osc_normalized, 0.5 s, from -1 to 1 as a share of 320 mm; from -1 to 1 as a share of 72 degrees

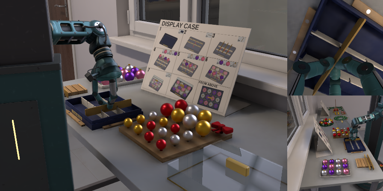R 146 -252 46, 0 0 -100, 95 32 0, 0, tips 0 -9 152, 5 3 151, -5 3 151. Base. Camera -930 -131 449, 92 -21 -33, -23 -97 -3

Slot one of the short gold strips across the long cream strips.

[-0.002, 0.003, -0.054, 0.000, 0.000, 0.000, 0.43, 0.000, 0.000, 0.000, 0.000, 0.000, 0.000, 0.000, 0.000, 0.000, 0.000, 0.000, 0.000]
